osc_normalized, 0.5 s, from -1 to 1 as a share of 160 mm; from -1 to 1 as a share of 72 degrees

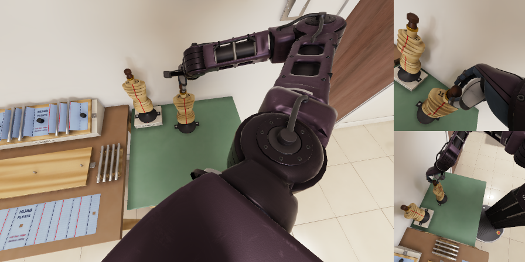R 430 -359 292, 8 11 -99, 79 -62 0, 29, tips 13 17 105, 20 58 105, 5 59 105, -9 36 47, -19 35 43. Base. Head -49 61. Camera 94 -53 739, 32 -37 -87, -76 -65 0

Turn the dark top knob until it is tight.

[-0.008, 0.008, 0.001, -0.069, 0.016, 0.616, 0.15, -0.002, 0.009, 0.005, 0.000, 0.000, 0.000, 0.000, -0.008, 0.006, 0.001, -0.007, 0.033, -0.002, -0.006, 0.027, 0.000, 0.000, 0.000, 0.000, 0.000]
